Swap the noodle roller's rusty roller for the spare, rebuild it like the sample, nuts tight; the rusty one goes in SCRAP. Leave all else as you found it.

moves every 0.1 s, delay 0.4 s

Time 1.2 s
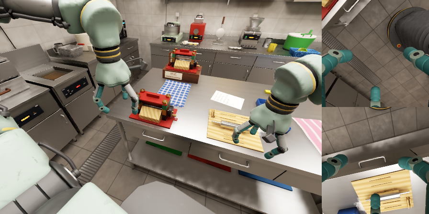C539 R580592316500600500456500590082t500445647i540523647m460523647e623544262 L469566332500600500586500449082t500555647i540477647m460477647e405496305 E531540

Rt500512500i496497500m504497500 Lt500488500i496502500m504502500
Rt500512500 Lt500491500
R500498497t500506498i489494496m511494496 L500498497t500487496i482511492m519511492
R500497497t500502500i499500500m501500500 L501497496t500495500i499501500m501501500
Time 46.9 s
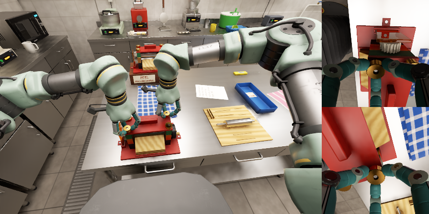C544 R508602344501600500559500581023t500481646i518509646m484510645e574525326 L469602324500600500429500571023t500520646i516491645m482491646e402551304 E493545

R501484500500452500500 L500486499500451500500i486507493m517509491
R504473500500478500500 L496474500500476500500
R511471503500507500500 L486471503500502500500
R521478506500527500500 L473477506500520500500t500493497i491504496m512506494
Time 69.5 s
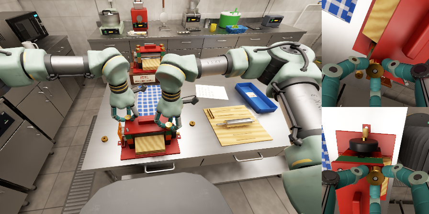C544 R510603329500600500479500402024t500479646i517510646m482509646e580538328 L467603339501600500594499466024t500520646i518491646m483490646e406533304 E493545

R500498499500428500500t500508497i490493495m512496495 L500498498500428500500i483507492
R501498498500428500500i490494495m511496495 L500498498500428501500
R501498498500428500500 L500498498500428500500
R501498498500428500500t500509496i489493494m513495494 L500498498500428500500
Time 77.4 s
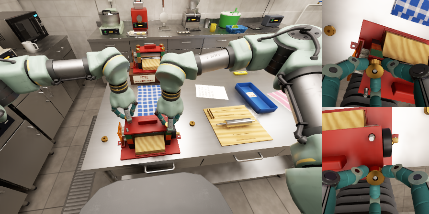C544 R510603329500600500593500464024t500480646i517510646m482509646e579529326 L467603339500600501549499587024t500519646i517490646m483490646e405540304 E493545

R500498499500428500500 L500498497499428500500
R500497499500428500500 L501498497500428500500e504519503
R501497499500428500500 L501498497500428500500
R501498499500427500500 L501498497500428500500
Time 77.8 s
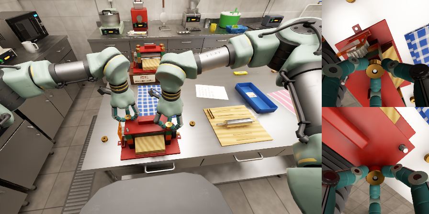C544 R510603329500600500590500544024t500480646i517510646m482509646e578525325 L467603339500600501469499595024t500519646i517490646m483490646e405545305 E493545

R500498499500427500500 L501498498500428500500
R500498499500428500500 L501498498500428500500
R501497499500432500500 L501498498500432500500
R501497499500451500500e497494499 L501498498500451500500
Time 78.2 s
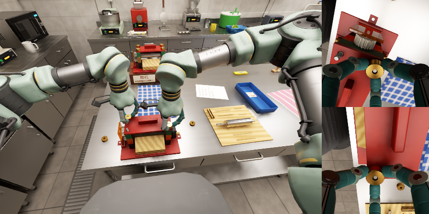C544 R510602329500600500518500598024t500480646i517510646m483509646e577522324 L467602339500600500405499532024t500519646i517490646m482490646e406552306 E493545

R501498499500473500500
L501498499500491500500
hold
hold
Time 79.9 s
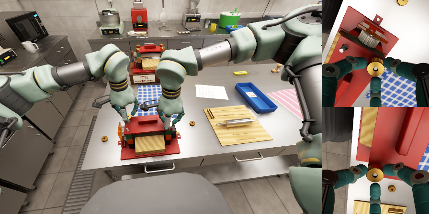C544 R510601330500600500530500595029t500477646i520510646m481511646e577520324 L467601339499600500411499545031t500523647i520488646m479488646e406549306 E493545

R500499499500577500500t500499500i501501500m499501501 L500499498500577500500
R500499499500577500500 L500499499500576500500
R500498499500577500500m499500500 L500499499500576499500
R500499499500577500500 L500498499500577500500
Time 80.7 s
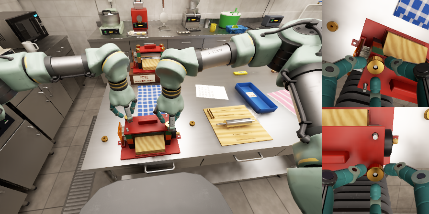C544 R510600330500600500588500452033t500476646i521512646m479512647e579526325 L467600339500600501561500579034t500525647i521488647m479488646e406537304 E493545

R500504499500577499500 L500503499500577500500
R500504499500577499500e498516504 L500504499500577500500
R500504499500577499500e500514503 L500503499500577500500
R500503499501577500500 L500502499500577500500
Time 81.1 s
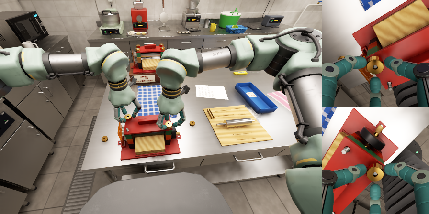C544 R510600329499600500519500402033t500476646i522512646m478512646e580530326 L467600339500600500600500504034t500525647i521488647m479488646e406534304 E493545

R500502498501577500500 L500501498500577500500
R500500498501573500500 L501500498500573500500
R500499498500553500500 L500499499500553500500
L500499499
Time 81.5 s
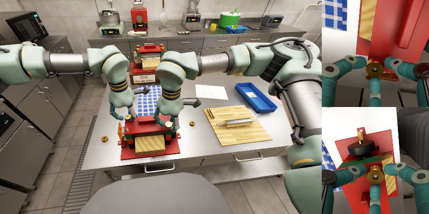C544 R510602330500600500428500431033t500476646i522512646m478512646e580537327 L467602339500600500557500418034t500525647i521488647m479488646e407530304 E493545

hold
hold
hold
hold
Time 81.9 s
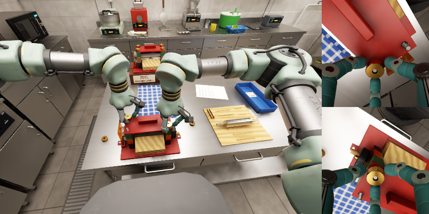C544 R510602329500600500400500494033t500476646i522512646m478512646e580540328 L467602339500600500490500400034t500525647i521488647m479488646e408528303 E493545

hold
Rt500504500i496498500m504498500 Lt500494500i496502500m504502500
R500498499500499500500 L500498499500499500500
R500498499500498500500i496498500m504498500 L500498499500498500500t500494500i496502500
R500499499500497500500i498499500m501500500 L500498499500497500500t500499499i499501500
R500499499500497500500t500503499i495497498m506497498 L501499499500497500500t500494497i493504497m506504497
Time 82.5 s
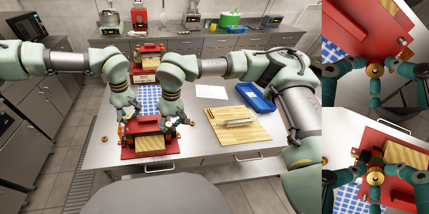C544 R510602329500600500400500503032t500476646i521512646m479512646e580541328 L467602339500600500482500402032t500524647i521488647m479488646e408528303 E493545

R500499499500493500500t500506497i491495495m510495495 L501499499500494500500t500489495i487507493m512507494
R500499499500475500500t500508497i489494494m512493494 L500499499500475500500t500486494i483509491m515509492
R500498499500454500500 L500498499500454500500m515509492
R500498499500437500500t500507497 L500498499500437500500
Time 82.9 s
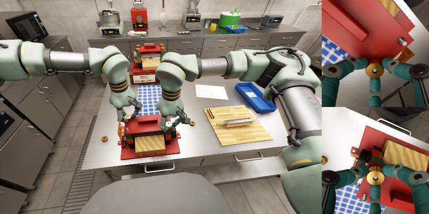C544 R510602329500600500400500500028t500479646i519511647m480511647e580541328 L467602339500600500484500401027t500521647i519489647m482489647e408528303 E493545

R500498499500430500500m511495495 L500498499500430500500
R500498499500428500500i491493495 L500498499500428500500i484507492m514510492
R500498499500428500500 L500498499500428500500
R500498499500428500500 L500498499500428500500
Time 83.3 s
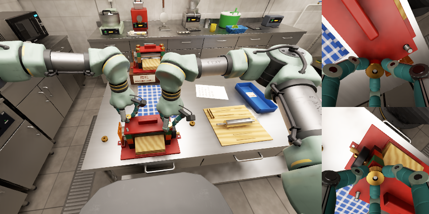C544 R510602329500600500405500469025t500480646i517510646m481510646e580539328 L467602339500600499515499401024t500519646i518491646m483489646e408529304 E493545

R500498499500428501500 L500498498500428500500e497514502
R501498499500428500500 L500498498500428501500
R501498498500428500500t500507497i490493495m512494495 L500498498500428501500
R500498498500428500500i491493495m511495495 L500498498500428501500
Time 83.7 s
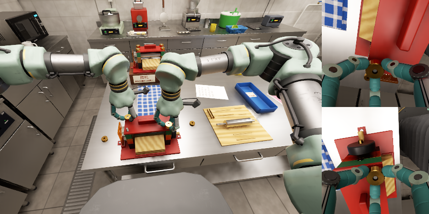C544 R510602329500600500457500410025t500480646i517510646m482510646e580535327 L467602339501600499582499443024t500519646i518491646m483489646e407531304 E493545

R500498498500428500500t500508497i489492495m513494494 L500498498500428500500
R500498499500428500500t500509496i488492494m515493493 L500498498500428500500
R500498499500428500500t500508497i489493495m513494494 L500498497500428500500
R500498499500428500500t500507497i491494495m511495495 L500498497500428501500
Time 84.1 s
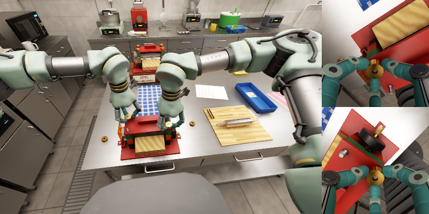C544 R510603329500600500538500407025t500480646i517510646m481510646e579531326 L467603339500600500598500522024t500519646i518491646m483489646e406536304 E493545

R500498499500427500500t500508496i489493494m513494494 L500498497500428501500i483506492m513510492e501518503
R501498498500427500500t500507497i491493495m511495495 L500498497500428500500
R500498498500427500500t500508497i490492495m513495494 L500498498500428500500
R500498498500428500500t500507497i492493496m511496495 L501498497500428500500
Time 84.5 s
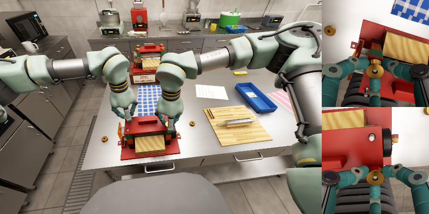C544 R510603329500600500594500465024t500480646i517510646m482510646e578527325 L467603339500600500550499587023t500519646i518491646m483490646e405539304 E493545

R500498499500428500500t500509496i490493494m513495494 L501498498500428500500
R501498499500428500500t500507497i491494495m511495495 L501498498500428500500
R501498499500428500500t500508496i488494494m511493494 L501498498500428500500
R500498499500428500500t500510496i486493493m513492493 L501498498500428500500
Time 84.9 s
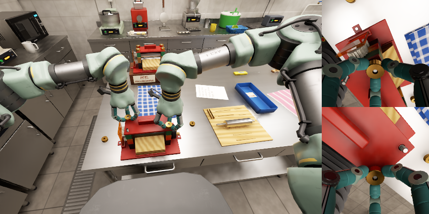C544 R510603329500600500589500545024t500480646i517510646m482510646e578524325 L467603339500600501470499595023t500519646i517490646m482490646e405545305 E493545

R500498499500428500500t500511495i485492492m514491492 L501498499500429500500i486507493m516509492
R500499499500428500500 L501499499500429500500
R501496499500432500500 L501497499500432500500
R501485499500452500500m514492493 L500486499500451500500
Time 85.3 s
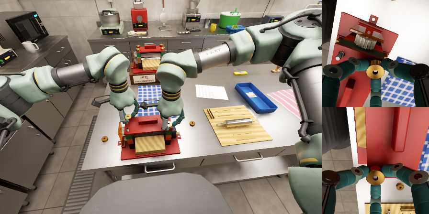C544 R510602329500600500527500596024t500480645i518509646m483510646e577522324 L467602339500600500410500543023t500519646i516490646m482490646e406550306 E493545

R503473499500477500500 L498475500500475500500
R509471502500504500500 L490471503500500500500
R518478503500523500500t500509496i487493494m512492494e515488490 L479477506500517500500
R528488508500541500500t500511495i485492493m514491493 L463487511500533500500
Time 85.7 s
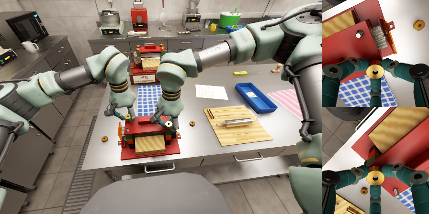C544 R510602329500600500450500586024t500480645i518509646m483510646e576520324 L467602339500600500406500465023t500519646i516490646m482490646e407556306 E493545

R536494510500553500500 L450494516500545500500
R542498513500561500500 L440498520500553500500
R544499513500564500500 L438501521500558500500
R545499513500566500500 L443506519500559500500
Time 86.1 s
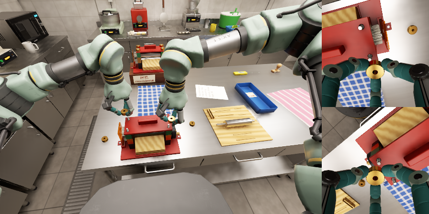C544 R514594331500600500452500588024t500480645i518509646m483510646e579515321 L463594340500600500407500463023t500519646i516490646m482490646e405551306 E493545

R545499513500566499500 L452514516500558500500
R543501512500566499500 L463524512501556500500e487508490
R540504511500566500500e526510488 L473535508501556500500
R533511510500566500500 L482547505501557500500
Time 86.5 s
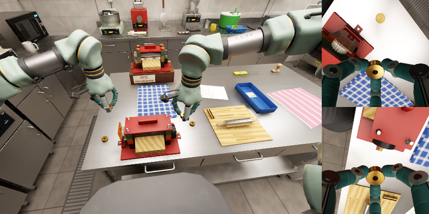C544 R529594336500600500527500596024t500480645i517509646m482510646e594516316 L442595347500600499404500529023t500519646i516490646m482490646e393544297 E493545

R526517508501566500500 L490558502500557500500
R517527505500566500500 L496566500500546500500
R510535502500566499500 L499569499500532500500
R504541500500566500500 L500561499501517500500
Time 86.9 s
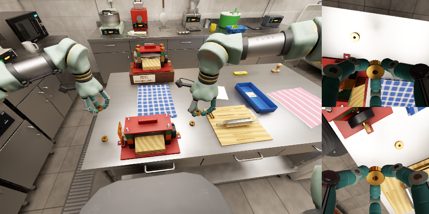C544 R541594340500600500581500559024t500480645i517509646m482510646e602518312 L431603351500600500435500576023t500519646i516490646m482490646e389545294 E493545

R501543499501565499500 L500550499
R500541498501560500500 L500535498i487508493m516508492
R500537498501551500500 L501523498
R500539498500535500500 L501512498
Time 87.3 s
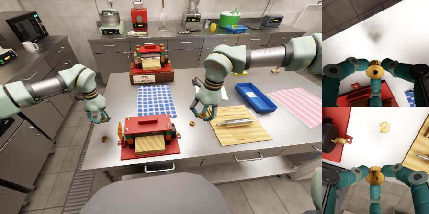C544 R547606342500600499597500477024t500480645i517509646m482510646e608527312 L430627351500600499482501598023t500519646i516490646m482490646e389558294 E493545

R500542498500519500500
R500545499e493527509
R500544499e493525508
R500535499
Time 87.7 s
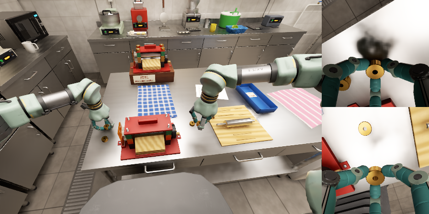C544 R547618342500600500570500429024t500480645i517509646m482510646e608535314 L430637351500600500484500599023t500519646i517490646m482490646e390564294 E493545

R500525498
R500513498
hold
hold
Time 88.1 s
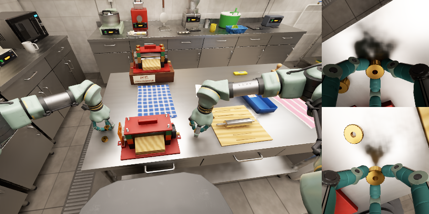C544 R547633342500600499562499421024t500480645i517509646m482510646e607545317 L430639351500600500483500599023t500519646i517490646m482489646e390565294 E493545

hold
R500499499500501500500t500508496i489494494m510493495 L500498499500501500500t499491496i489506495m512507494
R500499499500502500500t500503499i496498499m504498499 L500498499500502500500t500497499i496502499m504502499
Rt500499500i501500500m499500500 Lt500501500i501500500m499500500
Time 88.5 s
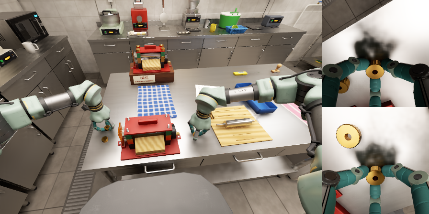C544 R547639342500600500562500422024t500480645i517509646m482510646e606549318 L430639351500600500483500599023t500519646i517490646m482489646e390565294 E493545

R500495499t500498500i502501500m498501500 L500497499t500502500i502499500m498499500
R500481499501501500500t500497500i503501500m498502500 L500486499500501500500t500503500i502499500m497499500
R500463499501502500500 L500474499500502500500t500504500i503498500m497498500
R500446499502505501500i501501500 L500467499500507500500t500509500i507496500m493496500
R500437498502508501500t500499500i502502500m499501500 L500468498500512499500m495497500
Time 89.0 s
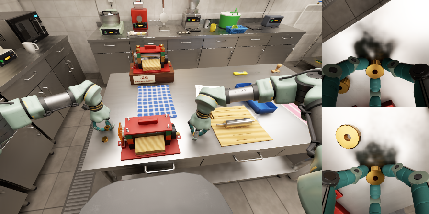C544 R547639342500600500561500420028t500478646i519510646m480511646e606549318 L430639351500600500485500599027t500521647i519489647m481489646e390565294 E493545

R499433498502510500500t500498501m498501500 L500469498500518499500
R498432498502511500500 L500467498500522498500
R490435497502511500500e494463494 L500465499500524498500
R480440496503512501500t500499500 L499464499501524498500
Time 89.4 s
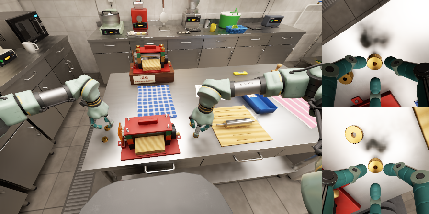C544 R547627342500600501558501419031t500476646i521511646m479512646e607544316 L430631351500600500489500599038t500527647i523487647m476486646e389561294 E493545

R464453493503512501500 L500465499501524499500
R450466492503512501500 L499464499501524499500
R440481490502512501500 L500464499501524499500
R435491490502511501500 L499465499501524498500
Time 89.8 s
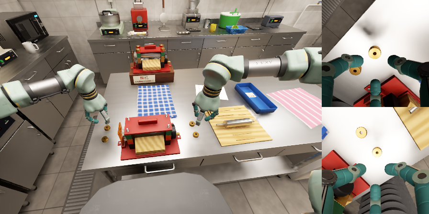C544 R545605342499600504547504412035t500475647i522513646m478513646e610532312 L430621351502600500514500599044t500530647i526485647m474485646e388554294 E493545

R434497489502511501500 L500465499501524498500
R434499489503510501500 L500465498501524498500
R434499489503510501500 L501467495501524499500
R435499489503510502500 L503470492502524499500
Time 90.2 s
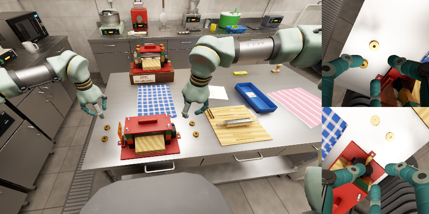C544 R529594340499600507535507406036t500474646i522513646m478513647e599524316 L430609352503600501540498591044t500530647i526485647m474485646e388546293 E493545

R440499490502510502500 L504476487502524499500
R448500491502508502500 L505482482502524498500
R463506493501506501500 L506488476501524498500
R477514495501503501500 L508492472502524499500
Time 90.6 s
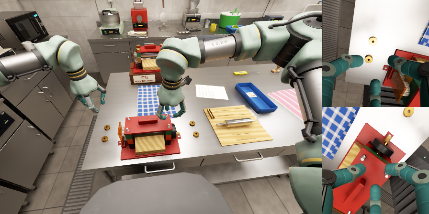C544 R508594336500599510523510403036t500474646i522513646m478513647e580523324 L430598351506600501564496577044t500530647i526485647m474485646e388539291 E493545

R490522497 L510496468502524499500
R498525499 L511498467502524499500
R501519499 L511498466502524499500
L510498467502523499500
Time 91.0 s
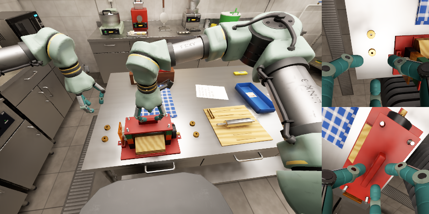C544 R491595333499599512514512402036t500474646i522513646m478513647e562523327 L432592345508600501583493556044t500530647i526485647m474485646e386535288 E493545

L508498470502520499500
L507499476501516499500
L505499485500510499500
L503499492
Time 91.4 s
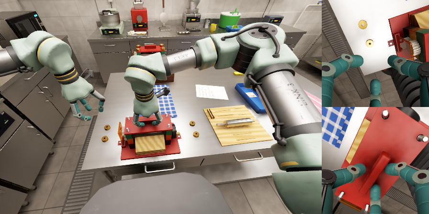C544 R489602333499599512513512402036t500474646i522513646m478513647e559528329 L435592335509600502595491531044t500530647i526485647m474485646e381534283 E493545

L502499497
hold
hold
hold
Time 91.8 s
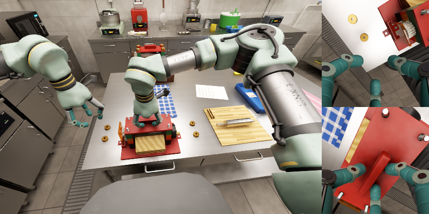C544 R489603333499599512513512402036t500474646i522513646m478513647e559529329 L437592328510599501599489513044t500530647i526485647m474485646e378534280 E493545

hold
hold
R502499499 L502498499
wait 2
Rt500508500i493496500m507496500
Rt500512500i490495500m510494500
Rt500512500i490495500m510494500
Rt500502499i497498499m503498499
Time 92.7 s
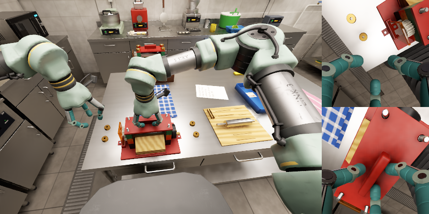C544 R489603333499599512513512402036t500474646i522513646m478513647e559529329 L437592327511599501599489513044t500530647i526485647m474485646e378534280 E493545

Rt500507496i491494495m509494494
Rt500513492i485490489m516489489
Rt500516491i482488487m518488487
Ri487489490m514489490
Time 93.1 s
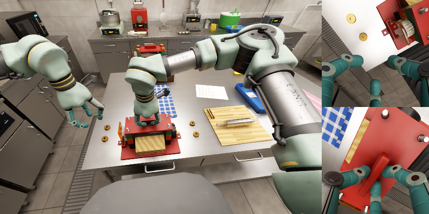C544 R489603333499599512513512402019t500483648i514510647m485510647e559529329 L437592327511599501599489513044t500530647i526485647m474485646e378534280 E493545

R501489499t500517491i489489492
R501474499t500517492m511489492
R502463503
R503462511
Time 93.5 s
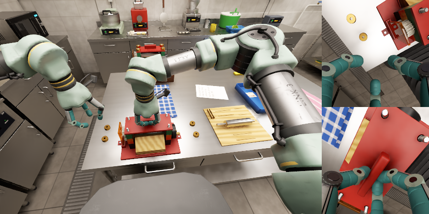C544 R489603333499599512513512402009t500483646i506508642m494508642e559529329 L437592327511599501599489513044t500530647i526485647m474485646e378534280 E493545

R505471525
R507483540
R510491554
R511495563
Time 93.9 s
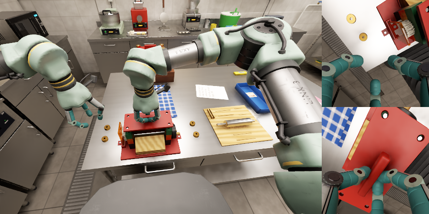C544 R489596333499599512514512402009t500483646i506508642m494508643e559526328 L437592327511599501599489513044t500530647i526485647m474485646e378534280 E493545

R512497567
R512500568
R511508564
R510521559
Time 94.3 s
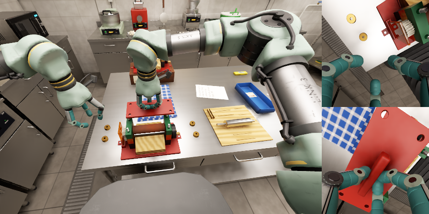C544 R491591347499599512513512402009t500483646i506508642m494508643e561522327 L437592327511599501599489513044t500530647i526485647m474485646e378534280 E493545

R508538545
R506553529
R504563514
R502567504
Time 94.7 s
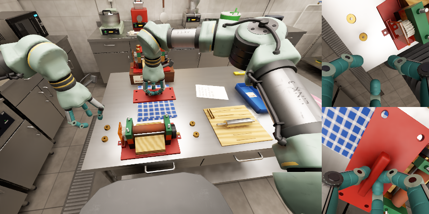C544 R494592370499599511513511402009t500483646i506508642m494508643e557526328 L437592327511599501599489513044t500530647i526485647m474485646e378534279 E493545

R502565500
R501558498
R501546498
R500533498
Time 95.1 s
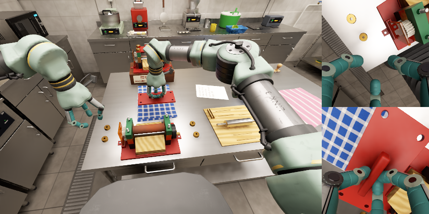C544 R496613380499599512513512402008t500483646i506508642m494508643e552541331 L437592327511599501599489513044t500530647i526485647m474485646e378534279 E493545

R501519498
R501508498
hold
hold
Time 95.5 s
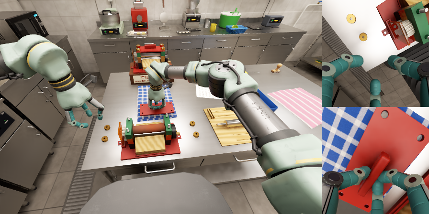C544 R496630380499599512513512402008t500483646i506508642m494508643e551551331 L437592327511599501599489513044t500530647i526485647m474485646e378534279 E493545

hold
R501500498i489490492m511490492 L502486499
Rt500510494i496494496m504494496 L503475499
Rt500497499i509502502m491502502 L508471500
R502497498t500488500i519507504m481507504 L516478500
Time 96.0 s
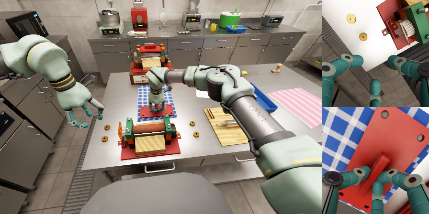C544 R496634380499599512513512402009t500483646i506508642m494508643e550555331 L437592327511599501599489513044t500530647i526485647m474485646e378534279 E493545

R502486498t500487500i520508504m480508504 L531488502
R502472499500498500500t500488501i515507503m484507503 L545495504
R501463499500492500500t500496500i507503501m493503501 L556502506
R501460499500486500500 L560510506501500500500
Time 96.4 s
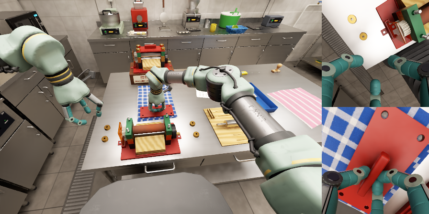C544 R496634380499599512513512402010t500482646i507508642m493508642e550555331 L438586327511599501599489513044t500530647i526485647m474485646e379531279 E493545

R502460498500480500500 L555523505
R501458498500478500500t500501500 L545538503
R501456498500476500500 L529550501
R500456498500476500500 L516555500500500500500
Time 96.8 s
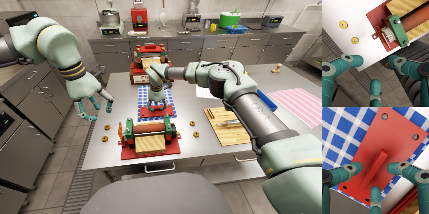C544 R496628381498599512516512402046t500468647i526515646m474515647e552551332 L450584329510599501599490513044t500530647i526485647m474485646e387529287 E493545

R501456498500476500500 L506549499
R501458496500476500500 L502538499
R504462492500476500500 L500522498
R506468486500476500500 L500510499
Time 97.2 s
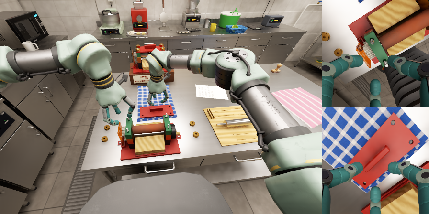C544 R495614380496599512538512409045t500469646i527515647m473515647e553542331 L465594331510599501599490513044t500530647i526485647m474485646e396535298 E493545

R508476479499476499500
R510483473499476499500 L501499499
R512490467499475499500
R514495463500476500500
